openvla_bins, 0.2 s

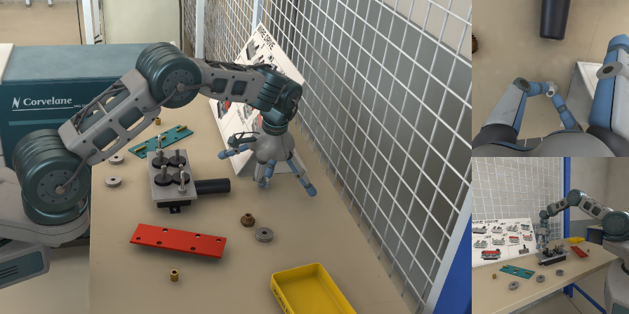R 74 50 1296, -9 73 68, 45 -58 68, 13, tips 0 -16 157, 122 0 140, 0 17 157, -122 0 140. Base. Camera 773, 6 -84 -54

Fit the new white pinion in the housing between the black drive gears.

128 128 128 128 128 128 0 128 129 128 125 128 130 128 128 128 130 128 130 128 128 128
